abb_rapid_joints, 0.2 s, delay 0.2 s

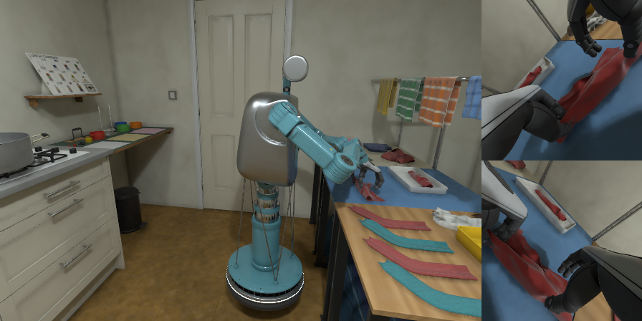R joints 59 27 -72 109 23 -84 67, 497 -65 836, -1 0 -100, 99 12 -1, 50, tips 15 14 125, 21 79 125, 4 79 125. L joints 51 29 -70 110 17 -83 68, 479 88 800, -2 0 -100, -100 5 2, 0, tips 15 -37 124, 22 -52 125, 4 -49 125. Torso joints 280. Base. Camera 102 -1347 1322, -18 94 -29, 98 18 0
T_ROB_R: MoveAbsJ [59.3,26.8,-72.2,108.6,23.2,-83.6,66.5], vmax, fine, tool0;
T_ROB_R: g_MoveTo 50.2;
T_ROB_R: Set_thumb [14.9,14.0,124.8];
T_ROB_R: Set_index [20.9,79.3,125.4];
T_ROB_R: Set_middle [4.3,79.2,125.5];
T_ROB_L: MoveAbsJ [51.2,29.2,-70.1,110.1,16.6,-83.3,68.3], vmax, fine, tool0;
T_ROB_L: g_MoveTo 0.0;
T_ROB_L: Set_thumb [14.9,-36.5,124.2];
T_ROB_L: Set_index [21.5,-52.0,125.4];
T_ROB_L: Set_middle [3.6,-49.2,125.3];
Set_torso [279.8];
Set_base [0.0,0.0,0.0];

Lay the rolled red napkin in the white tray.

T_ROB_R: MoveAbsJ [58.1,28.1,-73.0,110.8,21.7,-84.5,69.0], vmax, fine, tool0;
T_ROB_R: g_MoveTo 40.2;
T_ROB_R: Set_thumb [15.1,18.3,124.8];
T_ROB_R: Set_index [20.9,77.1,125.4];
T_ROB_R: Set_middle [4.3,77.2,125.5];
T_ROB_L: MoveAbsJ [51.2,29.2,-70.1,110.1,16.7,-83.2,68.3], vmax, fine, tool0;
T_ROB_L: Set_thumb [16.0,-50.0,120.2];
T_ROB_L: Set_index [20.3,-42.2,121.4];
T_ROB_L: Set_middle [4.2,-44.3,122.8];
Set_base [-0.1,0.0,0.0];
